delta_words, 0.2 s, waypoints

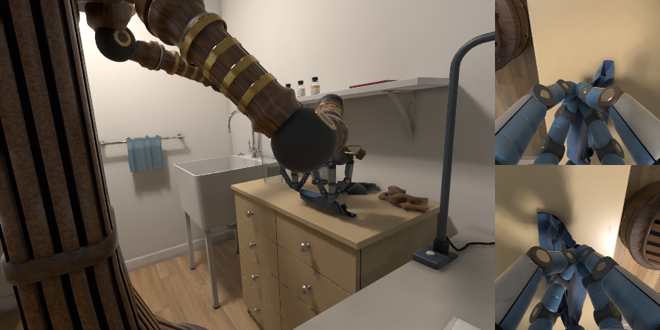R 260 265 793, 0 100 0, -97 0 26, 0, tips 0 -8 178, 10 0 184, 1 11 182, -13 -2 181. L 171 263 954, 0 100 0, 26 0 96, 0, tips 0 8 181, 10 -2 181, -2 -9 183, -14 -2 181. Base. Camera 494, -1 18 98, 100 7 0

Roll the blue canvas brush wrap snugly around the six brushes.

R right 2 up 2 tipaway 1t500507497i480500489m499482490r516502491 L up 2 tipright 1t500487492i482502490m502518490r517502490 B501500500
